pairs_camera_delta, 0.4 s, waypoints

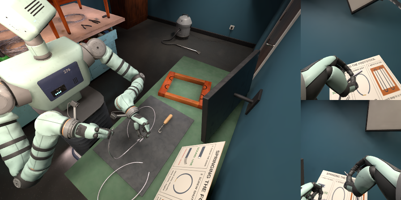R -128 113 490, 77 24 59, 59 8 -81, 0, tips 15 32 91, 16 43 92, 6 38 52. L -23 168 613, 22 98 0, -76 17 63, 0, tips 15 -31 91, 16 -44 93, 6 -38 51. Base. Camera 834, 1 -65 -76

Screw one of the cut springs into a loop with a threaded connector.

R: position x=+0 y=+0 z=+0 rotation rx=-0.4 ry=+0.4 rz=+0.0 grip=+1 thumb thumb_x=-1 thumb_y=+11 thumb_z=-5 index index_x=+3 index_y=-12 index_z=-10 middle middle_x=+0 middle_y=+0 middle_z=+0 | L: position x=+0 y=-1 z=+0 rotation rx=+0.5 ry=-0.1 rz=+0.5 grip=+1 thumb thumb_x=+1 thumb_y=-13 thumb_z=-7 index index_x=+3 index_y=+13 index_z=-9 middle middle_x=+0 middle_y=+0 middle_z=+1 | base forward=+0 left=+0 turn_left=+0.0
